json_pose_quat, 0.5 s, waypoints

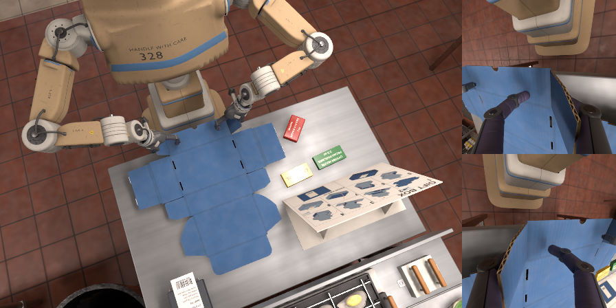R 314 -104 887, 0 42 -91, 0 91 42, 36, tips 0 -29 147, 0 23 146. L 310 109 887, 0 -41 -91, -1 91 -41, 36, tips 0 29 147, 0 -23 147. Base. Camera 790 -60 2081, -29 12 -95, 35 94 1
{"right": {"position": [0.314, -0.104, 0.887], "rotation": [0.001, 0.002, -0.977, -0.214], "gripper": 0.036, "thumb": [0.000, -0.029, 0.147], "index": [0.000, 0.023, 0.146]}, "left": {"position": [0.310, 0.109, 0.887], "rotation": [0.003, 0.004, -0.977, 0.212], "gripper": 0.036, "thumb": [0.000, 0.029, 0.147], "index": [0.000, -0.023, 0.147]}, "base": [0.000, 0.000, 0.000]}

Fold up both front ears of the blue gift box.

{"right": {"position": [0.313, -0.050, 0.862], "rotation": [0.001, 0.003, -0.976, -0.217], "gripper": 0.020, "thumb": [0.000, -0.012, 0.143], "index": [0.000, 0.023, 0.147]}, "left": {"position": [0.311, 0.055, 0.862], "rotation": [0.002, 0.003, -0.977, 0.215], "gripper": 0.020, "thumb": [0.000, 0.012, 0.143]}}
